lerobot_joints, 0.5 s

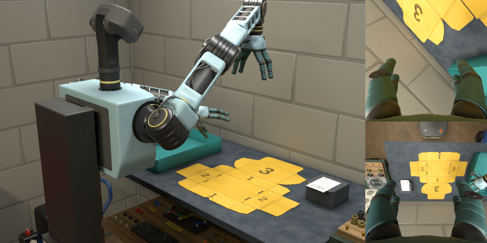R joints 132 0 -135 31 -33 108 111, 558 -123 1352, 0 1 -100, -2 100 1, 112, tips 19 -66 131, 19 66 131, -19 66 131, -19 -66 131. L joints 81 42 -96 76 55 -29 5, 721 201 1049, 77 -23 -60, -31 68 -66, 112, tips 19 66 131, 19 -66 131, -19 -66 131, -19 66 131. Torso joints 799. Base. Camera -670 -1120 1669, 64 71 -30, 74 -67 -1
{"right_j1.pos": 132.4, "right_j2.pos": 0.3, "right_j3.pos": -135.1, "right_j4.pos": 30.7, "right_j5.pos": -32.9, "right_j6.pos": 107.5, "right_j7.pos": 111.2, "right_grip.pos": 100, "right_thumb_x.pos": 18.6, "right_thumb_y.pos": -65.9, "right_thumb_z.pos": 131.2, "right_index_x.pos": 18.6, "right_index_y.pos": 65.7, "right_index_z.pos": 131.2, "right_middle_x.pos": -18.6, "right_middle_y.pos": 65.7, "right_middle_z.pos": 131.2, "right_ring_x.pos": -18.6, "right_ring_y.pos": -65.7, "right_ring_z.pos": 131.2, "left_j1.pos": 81.4, "left_j2.pos": 42.0, "left_j3.pos": -95.8, "left_j4.pos": 76.4, "left_j5.pos": 54.8, "left_j6.pos": -29.0, "left_j7.pos": 5.2, "left_grip.pos": 100, "left_thumb_x.pos": 18.6, "left_thumb_y.pos": 66.0, "left_thumb_z.pos": 131.1, "left_index_x.pos": 18.6, "left_index_y.pos": -66.1, "left_index_z.pos": 131.0, "left_middle_x.pos": -18.6, "left_middle_y.pos": -66.1, "left_middle_z.pos": 131.0, "left_ring_x.pos": -18.6, "left_ring_y.pos": 66.0, "left_ring_z.pos": 131.1, "t1.pos": 798.8, "forward.pos": 0.0, "left.pos": 0.0, "turn_left.pos": 0.0}

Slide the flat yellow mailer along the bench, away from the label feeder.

{"right_j1.pos": 122.7, "right_j2.pos": 6.8, "right_j3.pos": -126.4, "right_j4.pos": 38.9, "right_j5.pos": -20.1, "right_j6.pos": 80.6, "right_j7.pos": 86.1, "right_grip.pos": 100, "right_thumb_x.pos": 18.6, "right_thumb_y.pos": -65.8, "right_thumb_z.pos": 131.2, "right_index_x.pos": 18.6, "right_index_y.pos": 65.7, "right_index_z.pos": 131.2, "right_middle_x.pos": -18.6, "right_middle_y.pos": 65.7, "right_middle_z.pos": 131.2, "right_ring_x.pos": -18.6, "right_ring_y.pos": -65.7, "right_ring_z.pos": 131.2, "left_j1.pos": 81.5, "left_j2.pos": 42.1, "left_j3.pos": -95.8, "left_j4.pos": 76.5, "left_j5.pos": 54.9, "left_j6.pos": -29.0, "left_j7.pos": 5.2, "left_grip.pos": 100, "left_thumb_x.pos": 18.6, "left_thumb_y.pos": 66.1, "left_thumb_z.pos": 131.0, "left_index_x.pos": 18.6, "left_index_y.pos": -66.1, "left_index_z.pos": 131.0, "left_middle_x.pos": -18.6, "left_middle_y.pos": -66.1, "left_middle_z.pos": 131.0, "left_ring_x.pos": -18.6, "left_ring_y.pos": 66.1, "left_ring_z.pos": 131.0, "t1.pos": 798.2, "forward.pos": 0.1, "left.pos": 0.1, "turn_left.pos": 0.0}
